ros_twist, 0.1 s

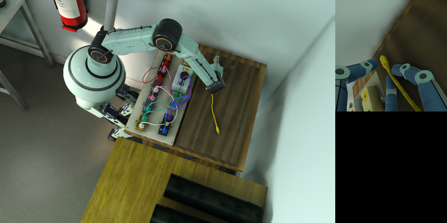R 494 205 849, -10 83 -55, 8 -55 -83, 18, tips 0 -32 147, 8 5 147, -8 5 146. Base. Camera 441 -784 2196, -7 43 -90, 95 31 8

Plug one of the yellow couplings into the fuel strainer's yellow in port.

twist: {linear: {x: 0.001, y: 0.001, z: 0.005}, angular: {x: 0.00, y: 0.00, z: 0.00}}
gripper: {position: 0.015}
thumb: {thumb_x: 0.000, thumb_y: 0.016, thumb_z: 0.000}
index: {index_x: 0.000, index_y: 0.000, index_z: 0.000}
middle: {middle_x: 0.000, middle_y: 0.000, middle_z: 0.000}
cmd_vel: {linear: {x: 0.000, y: 0.000}, angular: {z: 0.00}}
